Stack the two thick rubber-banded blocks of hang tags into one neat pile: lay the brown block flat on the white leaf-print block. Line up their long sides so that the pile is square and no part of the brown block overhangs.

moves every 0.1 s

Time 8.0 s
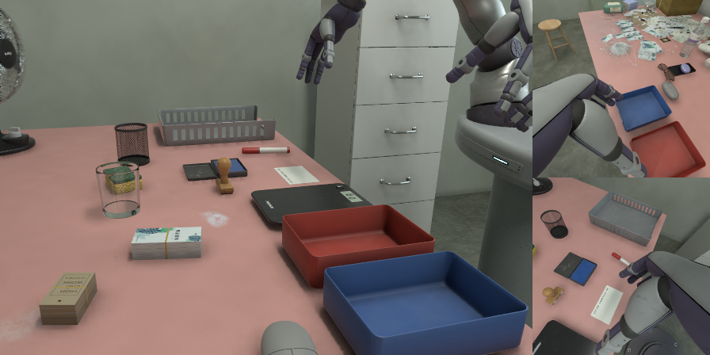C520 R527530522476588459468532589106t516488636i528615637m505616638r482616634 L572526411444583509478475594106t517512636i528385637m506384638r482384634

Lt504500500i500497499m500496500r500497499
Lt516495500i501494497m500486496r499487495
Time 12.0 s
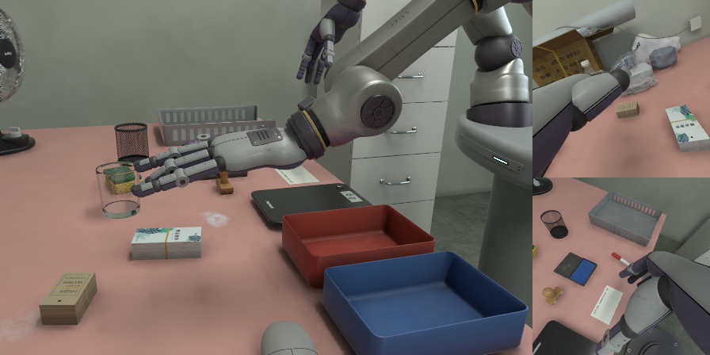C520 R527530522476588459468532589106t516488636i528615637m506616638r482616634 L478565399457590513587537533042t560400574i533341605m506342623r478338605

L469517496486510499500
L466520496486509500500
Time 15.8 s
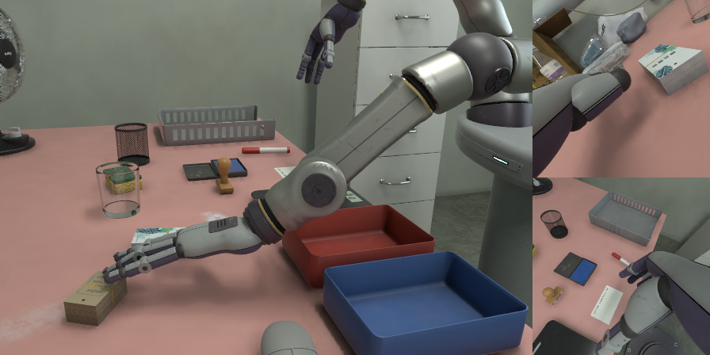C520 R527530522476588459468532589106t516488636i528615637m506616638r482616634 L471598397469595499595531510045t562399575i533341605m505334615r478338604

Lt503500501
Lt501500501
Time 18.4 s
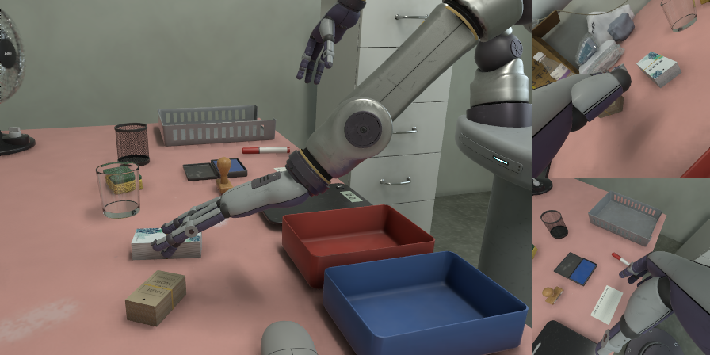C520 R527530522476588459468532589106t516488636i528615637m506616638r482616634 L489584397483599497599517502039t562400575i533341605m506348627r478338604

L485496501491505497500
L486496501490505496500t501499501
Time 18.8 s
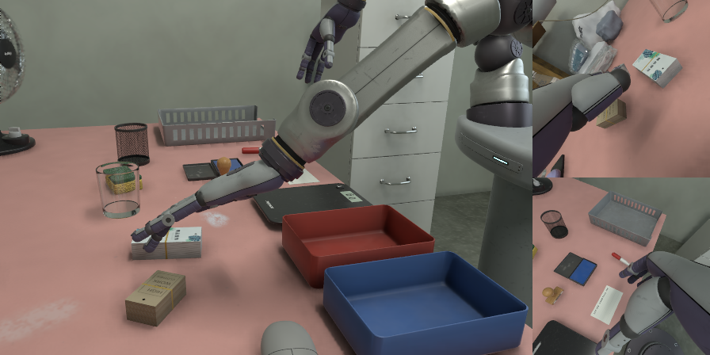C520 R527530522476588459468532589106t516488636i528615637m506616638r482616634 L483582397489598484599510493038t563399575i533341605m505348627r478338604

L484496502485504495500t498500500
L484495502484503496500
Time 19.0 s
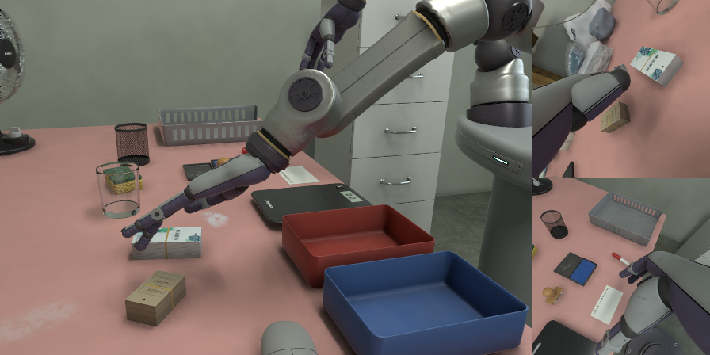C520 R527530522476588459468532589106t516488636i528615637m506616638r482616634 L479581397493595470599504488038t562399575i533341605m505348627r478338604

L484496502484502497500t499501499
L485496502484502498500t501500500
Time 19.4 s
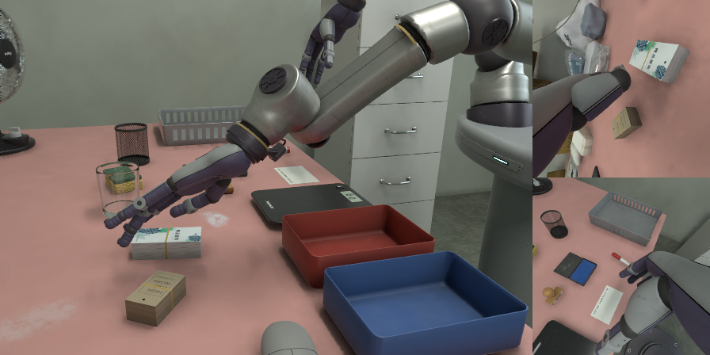C520 R527530522476588459468532589106t516488636i528615637m506616638r482616634 L473579397494585447599498486038t563399575i533341605m505348627r478338604

L487498502483501501500t501500500
L488498502484501502500t498500500
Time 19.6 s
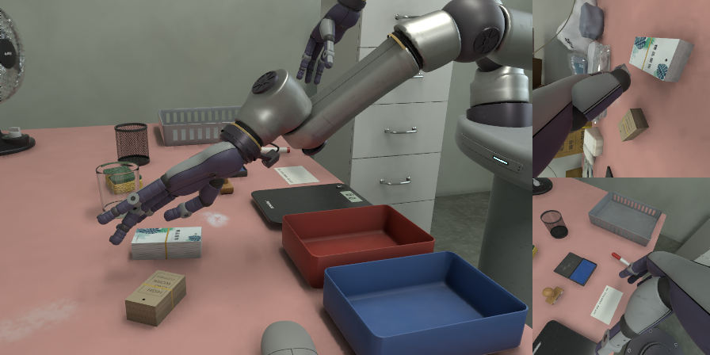C520 R527530522476588459468532589106t516488636i528615637m505616638r482616634 L471578397493578437599497486039t564399575i533341605m506348627r478338604

L489499502485501502500t497500499
L491499501488501503500
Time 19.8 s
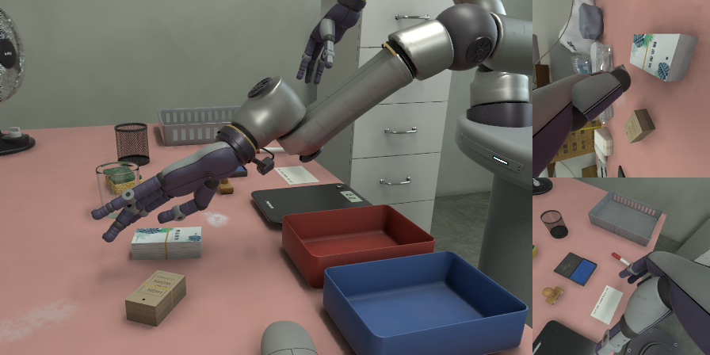C520 R527530522476588459468532589106t516488636i528615637m505616638r482616634 L468578397492571430599497485038t561399575i533341605m506348627r478338604

L492500501491501503500t501500500
L493500500494500503500
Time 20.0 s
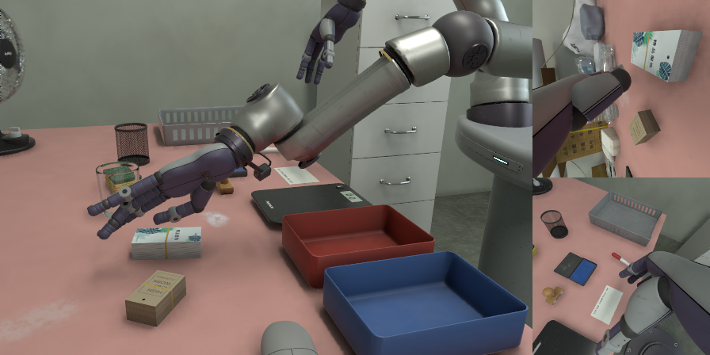C520 R527530522476588459468532589106t516488636i528615637m506616638r482616634 L467577397490566426599499485038t562399575i533341605m506348627r478338604

L495501501497500502500t503500501
Lt501500501
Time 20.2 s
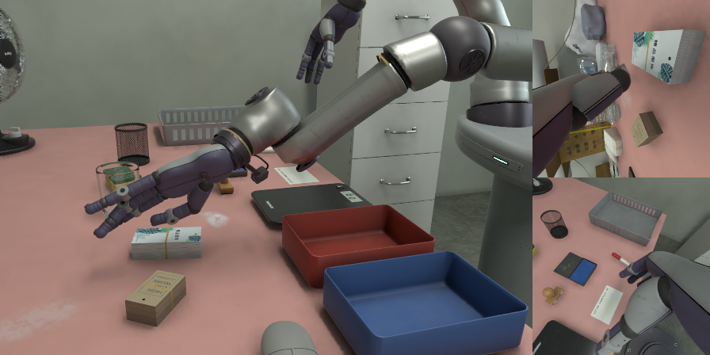C520 R527530522476588459468532589106t516488636i528615637m505616638r482616634 L466577397489565424599500485038t563399575i533341605m506348627r478338604

Lt498500500
hold
hold
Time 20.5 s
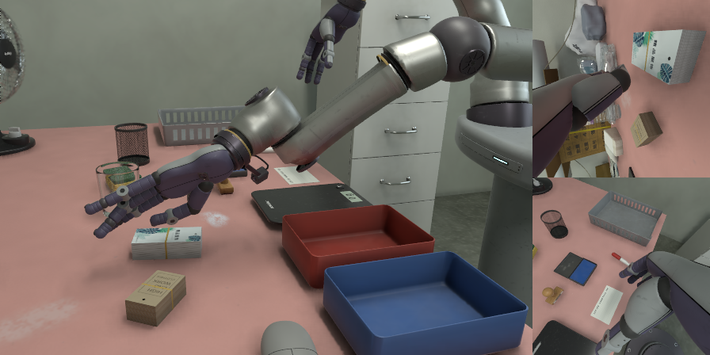C520 R527530522476588459468532589106t516488636i528615637m505616638r482616634 L466577397489565424599500485038t561399575i533341605m506348627r478338604

Lt505504504i499505506m500502501r500501501
Lt522524521i498513514m500510505r502519517
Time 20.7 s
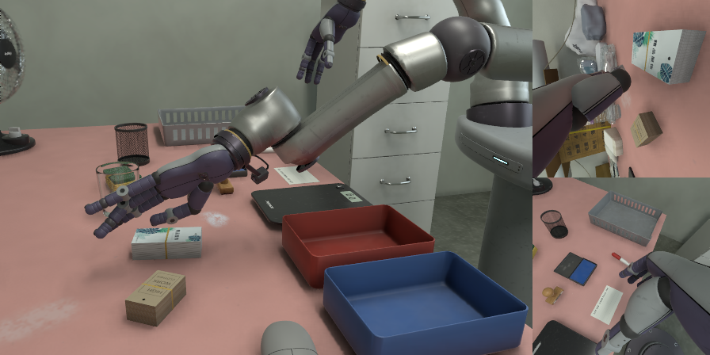C520 R527530522476588459468532589106t516488636i528615637m506616638r482616634 L466577397489565424599500485038t562400576i533342607m506349627r478338605

Lt518552543i496530525m500520509r507570531
Lt487579553i496531522m500525509r510608506
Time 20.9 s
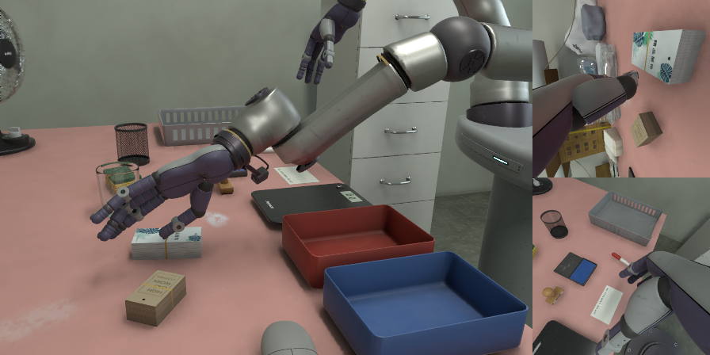C520 R527530522476588459468532589106t516488636i528615637m505616638r482616634 L466577397489565424599500485049t582422598i532356621m506359632r480365626

Lt439582540i497528516m500524506r509604464
Lt439559517m500516502
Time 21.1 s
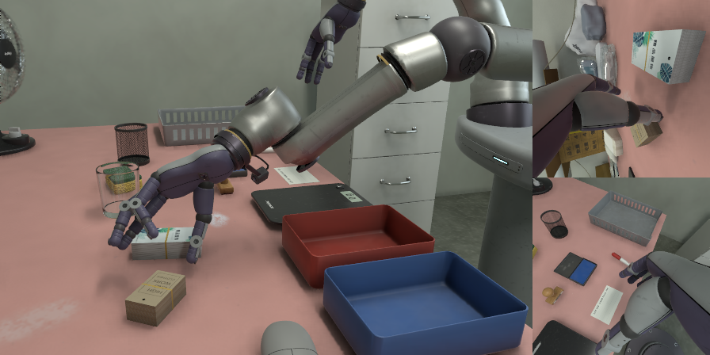C520 R527530522476588459468532589106t516488636i528615637m506616638r482616634 L466577397489565424599500485087t558479635i529377634m505376637r488449618

Lt461532500i499508503
Lt490515497m500503500r500504490
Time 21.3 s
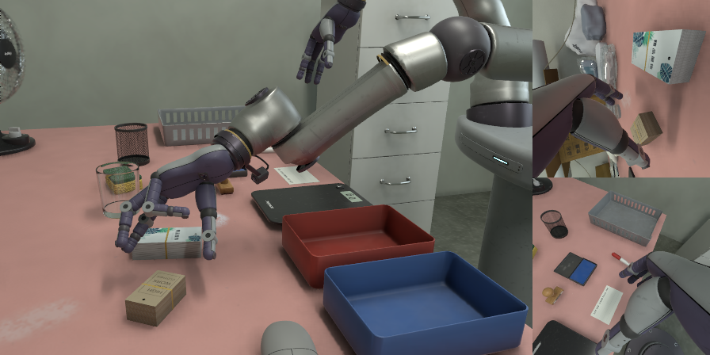C520 R527530522476588459468532589106t516488636i528615637m506616638r482616634 L466577397489565424599500485106t522506637i529384637m506383638r489468592

L500501499t495500499i499505501m500503500
L500504497t496491500i499510501m500509500
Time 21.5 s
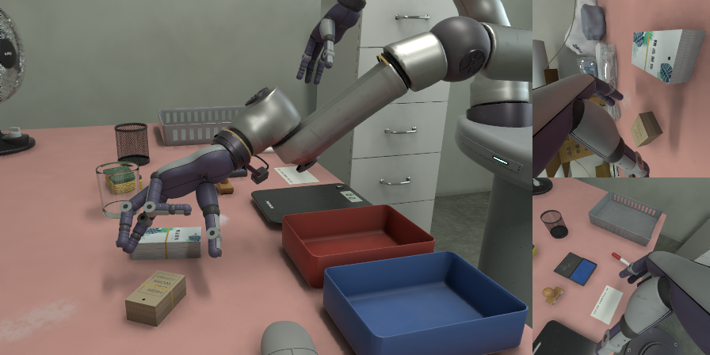C520 R527530522476588459468532589106t516488636i528615637m505616638r482616634 L466577397489565424599500485106t520510636i528386637m506384638r489469589

L500508493t497485501i499514501m500512500
L499511491t499487500i499512500m500512500
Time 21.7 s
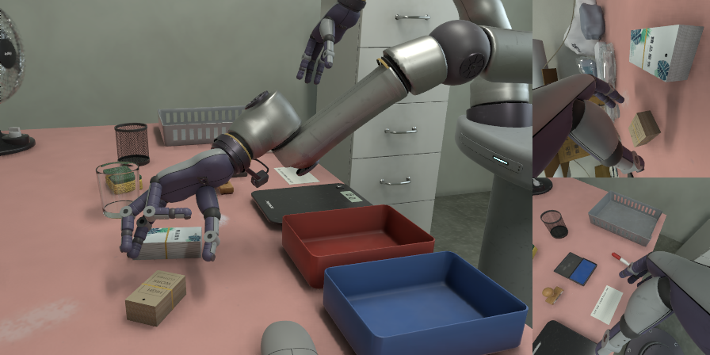C520 R527530522476588459468532589106t516488636i528615637m505616638r482616634 L466579396489565425599500485091t517501637i527395638m506392638r489469589

L499513490t500487500i499511500m500512500
L499515491t500495500i499510500m500512500
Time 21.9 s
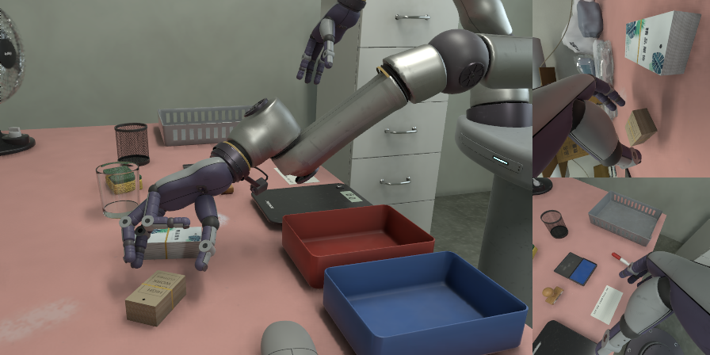C520 R527530522476588459468532589106t516488636i528615637m506616638r482616634 L465582394489565425599500485076t517493637i527402638m506399638r489469589

L500515492t500495500i500505500m500506500
L500513495i500504500m500505500
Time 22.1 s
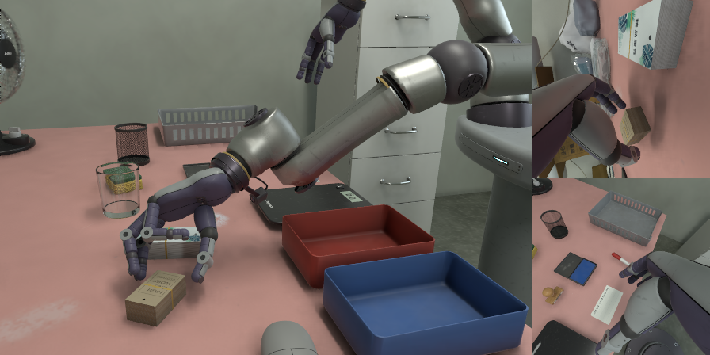C520 R527530522476588459468532589106t516488636i528615637m505616638r482616634 L465585392489565425599500485068t517490637i526407638m505406638r489469589

L500510497t500496500i500501500m500501500r500500499
L500507499t501488499i500506500m500506499r500501496
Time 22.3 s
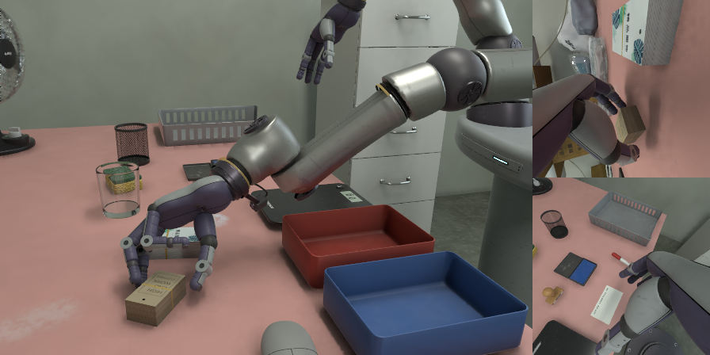C520 R527530522476588459468532589106t516488636i528615637m505616638r482616634 L465588391489565424599500485064t517488637i526408638m505407638r489469588

L500505500t500499500i500501500m500501500r500501500
Lt500503500m500501500r500500501
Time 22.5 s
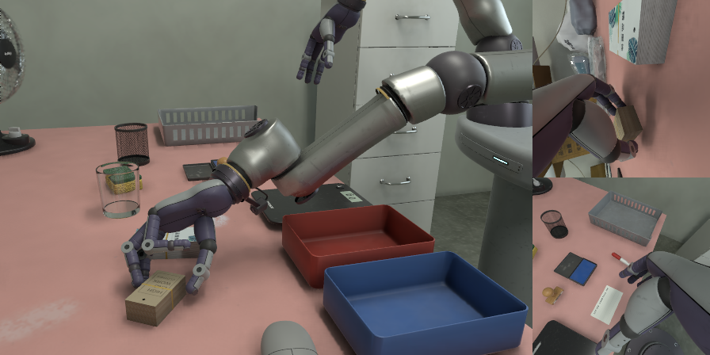C520 R527530522476588459468532589106t516488636i528615637m506616638r482616634 L465588391489565424599500485056t517482637i526411638m505409637r489470586

hold
hold
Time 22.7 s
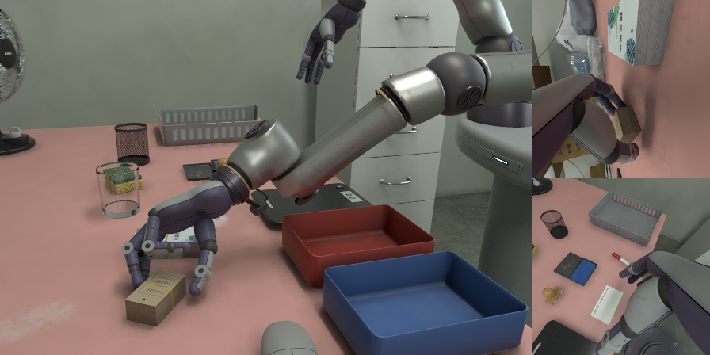C520 R527530522476588459468532589106t516488636i528615637m506616638r482616634 L465589391489565424599500485062t517487637i526410638m506409638r489469588

hold
Lt500495500i500505500m500505500
hold
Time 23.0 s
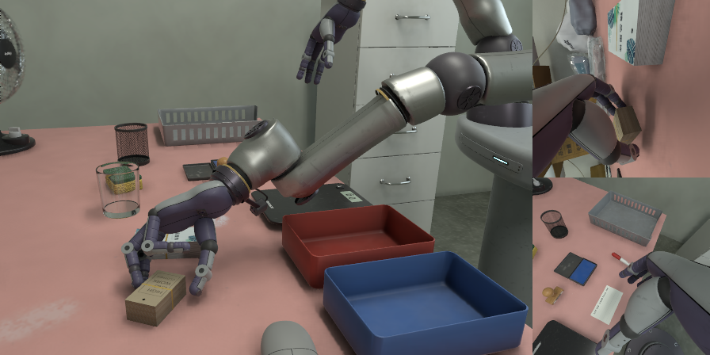C520 R527530522476588459468532589106t516488636i528615637m506616638r482616634 L465589391489565424599500485060t517487637i526411638m506410638r489469588

Lt500495500i500505500m500505500
Lt500496500i500505500m500505500
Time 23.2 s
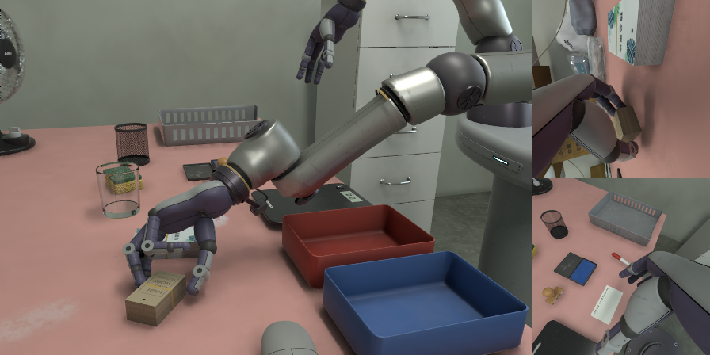C520 R527530522476588459468532589106t516488636i528615637m505616638r482616634 L465589391489565424599500485053t517483637i526414638m506414638r489469588

Lt500496500i499506500m500505500
Lt500496500i499506500m500505500
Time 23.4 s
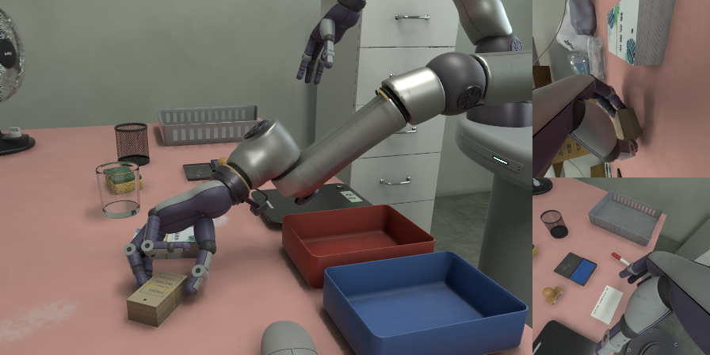C520 R527530522476588459468532589106t516488636i528615637m506616638r482616634 L465589391489565424599500485047t517481637i525418638m506417638r489469588

Lt500496500i499506500m500505500
Lt500501500i499506500m500499500
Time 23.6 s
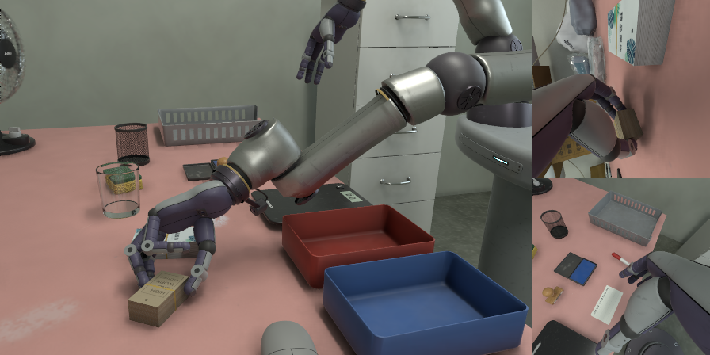C520 R527530522476588459468532589106t516488636i528615637m506616638r482616634 L465589391489565424599500485043t517480637i525421638m505419638r489469588

Lt500498500i500502500m500501500
Lt500490499i500504499m500505499r500501497
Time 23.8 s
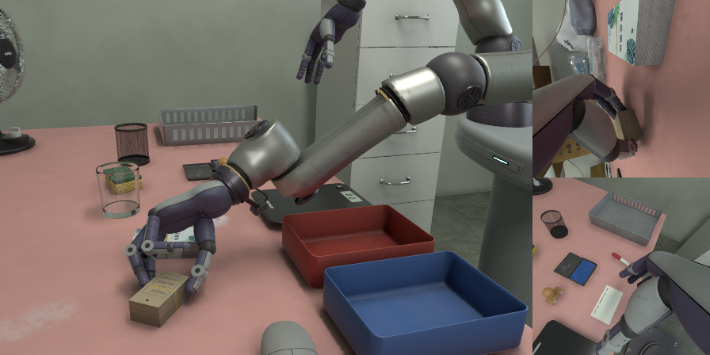C520 R527530522476588459468532589106t516488636i528615637m506616638r482616634 L465589391489565424599500485044t517481637i525423638m505418638r489469588

Lt501482497i500506498m500508498r500502495
Lt501482496i499508497m500508497r500502495
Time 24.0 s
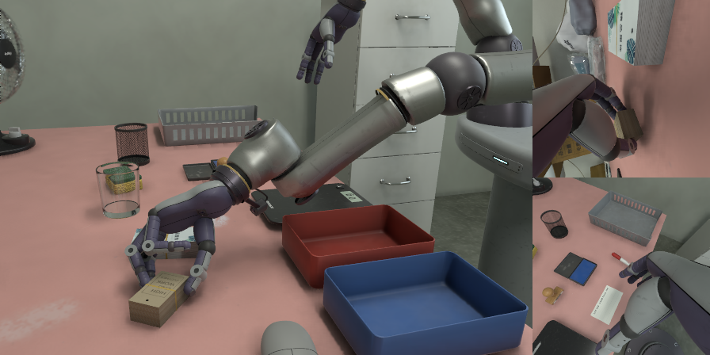C520 R527530522476588459468532589106t516488636i528615637m505616638r482616634 L465589391489565424599500485041t517478637i525422638m506420638r489470585

L500497500t501482496i499511497m500510497r500501495
L500491500i499511498r500501495
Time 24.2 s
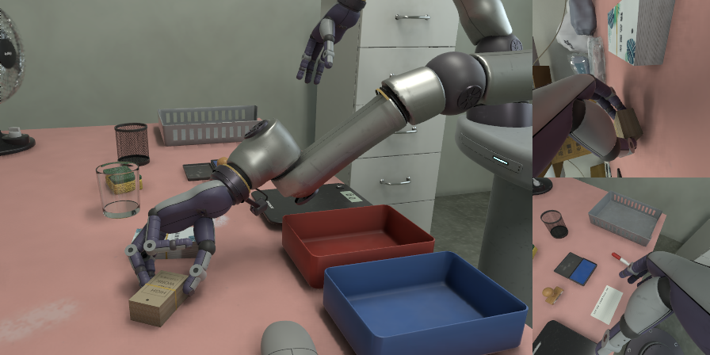C520 R527530522476588459468532589106t516488636i528615637m506616638r482616634 L465589391489565424599500485040t517477637i525422638m505420638r489471583

L500484502500503499500r500501495
L500479505500507497500r500501495
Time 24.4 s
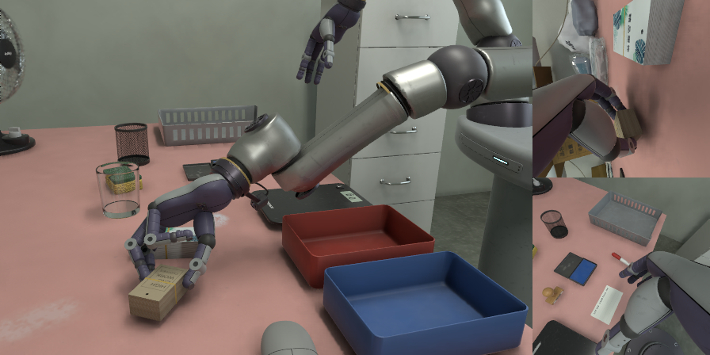C520 R527530522476588459468532589106t516488636i528615637m506616638r482616634 L465585392488565425599499483040t517478637i525423638m505420638r489472579

L501478507501510495500r500501495
L502482509502513494500r500501495
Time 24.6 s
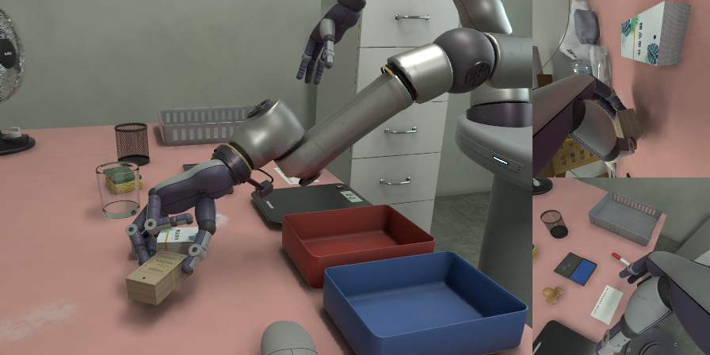C520 R527530522476588459468532589106t516488636i528615637m505616638r482616634 L465582393485565425598497478040t517478637i525423638m506420638r489472577

L503486510502516494500
L503490510502517494500r500500497
